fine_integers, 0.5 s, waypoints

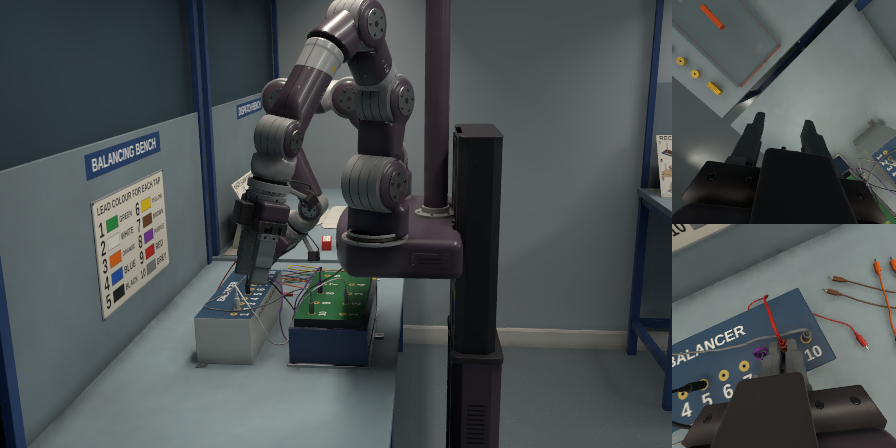R 374 -214 142, 63 -17 -76, -27 -96 0, 10. L 246 445 339, 21 14 -97, 58 -82 1, 50. Base. Camera -28 1541 696, 12 -96 -24, -99 -12 -2
37441,-21353,14213,28366,-3825,10451,1019,24573,44466,33866,-29067,-9275,-3827,5016,0,0,0

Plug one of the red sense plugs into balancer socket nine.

37395,-21362,12479,28390,-3834,10387,0,24587,44460,33869,-29056,-9268,-3802,5016,5,-3,1
